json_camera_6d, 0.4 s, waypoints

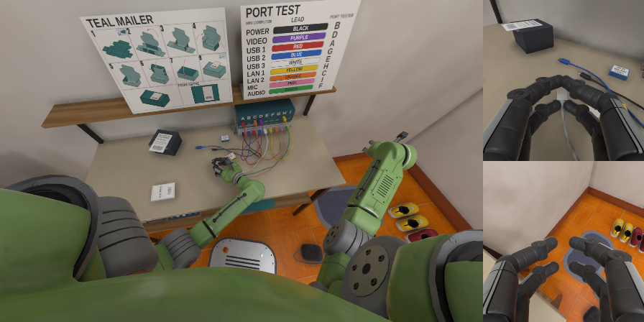R 585 -40 693, 52 -10 85, 71 60 -37, 13, tips 18 -14 146, 18 15 146, -18 15 146, -18 -14 146. L -112 9 769, -64 -41 65, 73 -58 36, 0, tips 18 2 146, 18 -6 148, -18 -10 147, -18 8 148. Base. Camera 732, 0 -52 -85
{"right": {"position": [0.585, -0.040, 0.693], "rotation": [0.466, -0.797, -0.385, 0.714, 0.595, -0.369], "gripper": 0.013, "thumb": [0.018, -0.014, 0.146], "index": [0.018, 0.015, 0.146], "middle": [-0.018, 0.015, 0.146], "ring": [-0.018, -0.014, 0.146]}, "left": {"position": [-0.112, 0.009, 0.769], "rotation": [-0.235, -0.707, -0.667, 0.734, -0.579, 0.356], "gripper": 0.000, "thumb": [0.018, 0.002, 0.146], "index": [0.018, -0.006, 0.148], "middle": [-0.018, -0.010, 0.147], "ring": [-0.018, 0.008, 0.148]}, "base": [0.000, 0.000, 0.000]}

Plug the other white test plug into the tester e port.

{"right": {"position": [0.585, -0.040, 0.693], "rotation": [0.466, -0.797, -0.385, 0.714, 0.595, -0.369], "gripper": 0.013, "thumb": [0.018, -0.013, 0.147], "index": [0.018, 0.015, 0.146], "middle": [-0.018, 0.014, 0.146], "ring": [-0.018, -0.014, 0.147]}, "left": {"position": [-0.053, 0.046, 0.729], "rotation": [-0.210, -0.725, -0.656, 0.793, -0.519, 0.320], "gripper": 0.000, "thumb": [0.018, -0.027, 0.125], "index": [0.018, 0.037, 0.113], "middle": [-0.018, 0.032, 0.117], "ring": [-0.018, -0.036, 0.114]}, "base": [0.000, 0.000, 0.000]}
